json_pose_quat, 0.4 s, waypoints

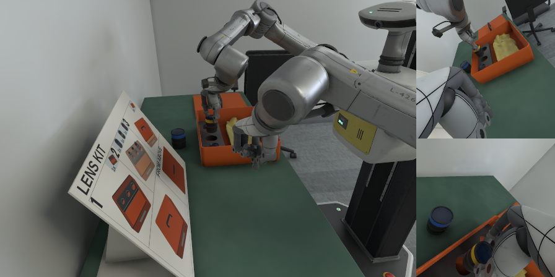R 621 -52 931, 0 0 -100, 37 -93 0, 22, tips 14 25 134, 16 76 135, 7 49 67, -11 47 60. L 561 305 973, 0 0 -100, -25 97 0, 0, tips 23 -48 87, 19 -51 134, 6 -47 81, -11 -44 72. Base. Camera 698 751 1300, -7 -87 -49, -99 10 -3
{"right": {"position": [0.621, -0.052, 0.931], "rotation": [0.001, 0.982, 0.190, -0.001], "gripper": 0.022, "thumb": [0.014, 0.025, 0.134], "index": [0.016, 0.076, 0.135], "middle": [0.007, 0.049, 0.067], "ring": [-0.011, 0.047, 0.060]}, "left": {"position": [0.561, 0.305, 0.973], "rotation": [0.002, -0.127, 0.992, -0.001], "gripper": 0.000, "thumb": [0.023, -0.048, 0.087], "index": [0.019, -0.051, 0.134], "middle": [0.006, -0.047, 0.081], "ring": [-0.011, -0.044, 0.072]}, "base": [0.000, 0.000, 0.000]}

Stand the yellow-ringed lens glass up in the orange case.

{"right": {"position": [0.621, -0.052, 0.910], "gripper": 0.006, "thumb": [0.014, 0.038, 0.131], "index": [0.018, 0.064, 0.132], "middle": [0.007, 0.048, 0.068]}, "left": {"thumb": [0.023, -0.048, 0.086], "index": [0.018, -0.051, 0.134], "ring": [-0.011, -0.043, 0.072]}}
